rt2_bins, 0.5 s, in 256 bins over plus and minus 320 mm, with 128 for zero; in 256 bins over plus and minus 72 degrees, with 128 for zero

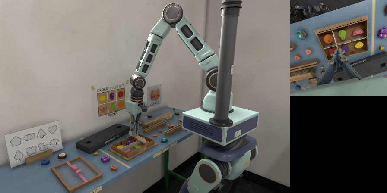R 340 263 873, 9 2 -100, -16 99 1, 1. Base. Camera -496 819 1333, 77 -58 -25, -60 -80 -1

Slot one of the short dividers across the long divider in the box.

0 127 128 125 128 129 128 255 128 128 128
